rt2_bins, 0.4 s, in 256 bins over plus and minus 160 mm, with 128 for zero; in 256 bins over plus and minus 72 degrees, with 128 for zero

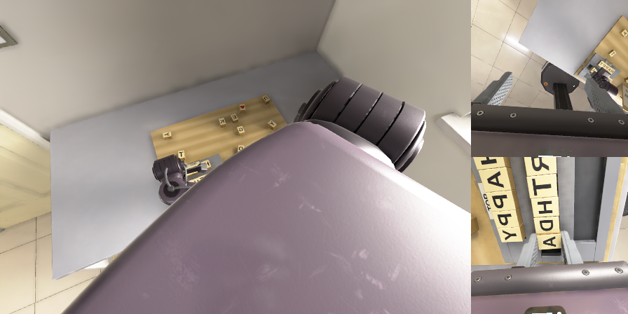R 385 -105 44, 7 -4 -100, -89 46 -7, 33. L 545 192 542, 0 0 -100, 0 -100 0, 110. Base. Head -50 64. Camera 95 -48 759, 28 -34 -90, -77 -64 0

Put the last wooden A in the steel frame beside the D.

0 130 127 125 131 134 128 209 128 128 128 128 128 128 0 128 128 128 128 128
